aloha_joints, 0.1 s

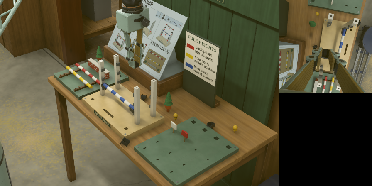R joints -11 43 98 -3 39 -78, 822 144 1038, 1 -4 -100, -100 -4 -1, 23. Torso joints 237. Camera -105 -1128 1938, 50 66 -56, 80 -60 -1
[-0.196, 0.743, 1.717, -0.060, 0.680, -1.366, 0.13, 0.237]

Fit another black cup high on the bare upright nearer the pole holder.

[-0.282, 0.771, 1.680, -0.153, 0.707, -1.183, 0.00, 0.237]
